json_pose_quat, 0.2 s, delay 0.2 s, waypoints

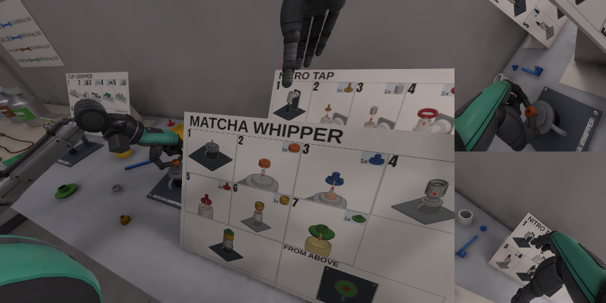R 513 45 1131, 0 0 -100, 100 0 0, 96, tips 15 -12 123, 21 106 124, 4 106 125, -13 107 122, -28 104 102. L 427 322 899, 0 1 -100, -87 50 0, 8, tips 18 -31 106, 18 -62 108, 6 -45 63, -10 -42 56, -22 -41 51. Base. Head 22 27. Camera 192 34 1204, 69 33 -64, 36 -93 -9
{"right": {"position": [0.513, 0.045, 1.131], "rotation": [0.000, -0.707, -0.707, 0.000], "gripper": 0.096, "thumb": [0.015, -0.012, 0.123], "index": [0.021, 0.106, 0.124], "middle": [0.004, 0.106, 0.125], "ring": [-0.013, 0.107, 0.122], "little": [-0.028, 0.104, 0.102]}, "left": {"position": [0.427, 0.322, 0.899], "rotation": [0.004, -0.502, 0.865, 0.002], "gripper": 0.008, "thumb": [0.018, -0.031, 0.106], "index": [0.018, -0.062, 0.108], "middle": [0.006, -0.045, 0.063], "ring": [-0.010, -0.042, 0.056], "little": [-0.022, -0.041, 0.051]}, "base": [0.000, 0.000, 0.000], "head": [0.383, 0.470]}

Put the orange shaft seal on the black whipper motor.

{"left": {"position": [0.428, 0.322, 0.883], "gripper": 0.000, "thumb": [0.018, -0.035, 0.105], "index": [0.019, -0.057, 0.106], "ring": [-0.011, -0.042, 0.057], "little": [-0.021, -0.041, 0.052]}}
